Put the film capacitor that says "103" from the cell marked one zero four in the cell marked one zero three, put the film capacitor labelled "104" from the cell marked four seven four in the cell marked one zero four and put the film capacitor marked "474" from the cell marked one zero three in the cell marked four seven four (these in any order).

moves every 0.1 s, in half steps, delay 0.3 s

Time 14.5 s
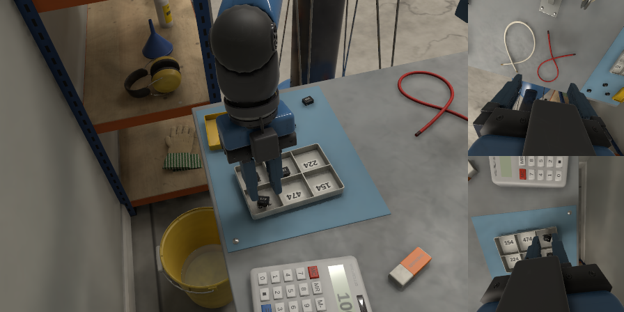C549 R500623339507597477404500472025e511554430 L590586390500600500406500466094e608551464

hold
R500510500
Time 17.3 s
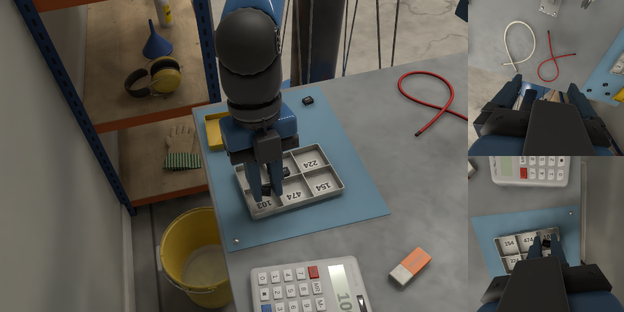C549 R503623340506597477404500472021e512555431 L590586390500600500406500466094e608551464

R533506510
R516504506
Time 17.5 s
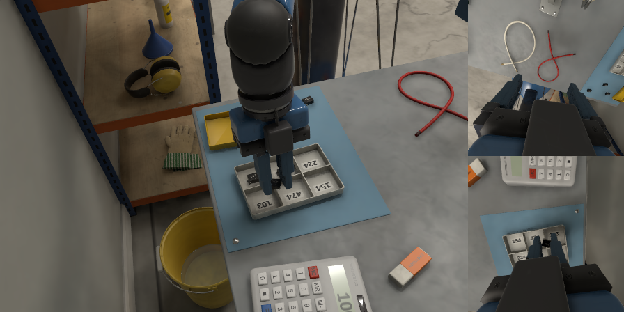C549 R508622341506597477404500472021e515558434 L590586390500600500406500466094e608551464

R505502502
hold
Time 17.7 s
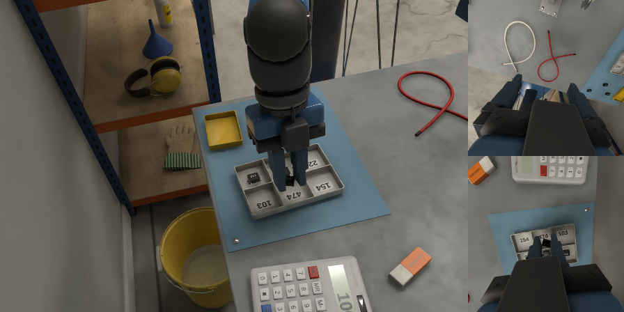C549 R512623342506597477404500472021e516559435 L590586390500600500406500466094e608551464

hold
hold
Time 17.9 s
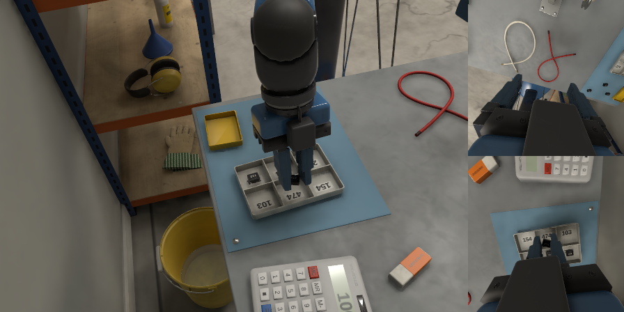C549 R512623343506597477404500472021e516559435 L590586390500600500406500466094e608551464

R500510500
R500520500
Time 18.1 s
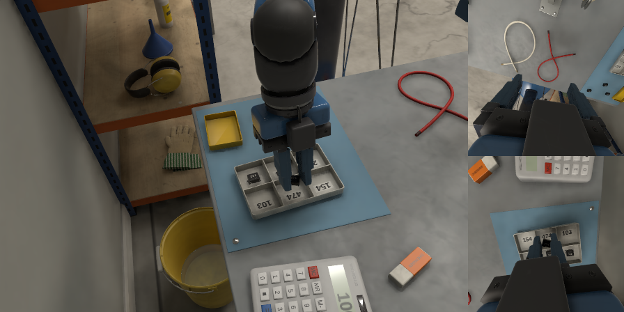C549 R512623343507597477404500472021e516559435 L590586390500600500406500466094e608551464

R500524500
R500526500
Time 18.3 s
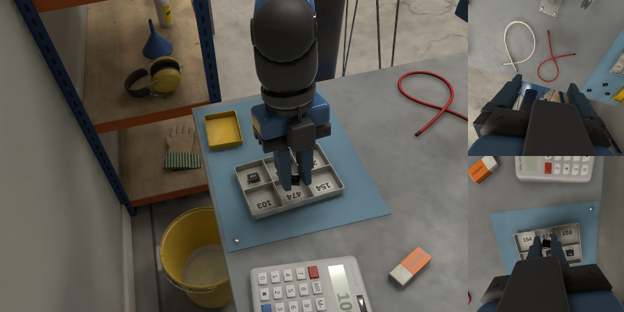C549 R512624343507597477404500472021e516559435 L590586390500600500406500466094e608551464

R500522500
R500514500500500500510
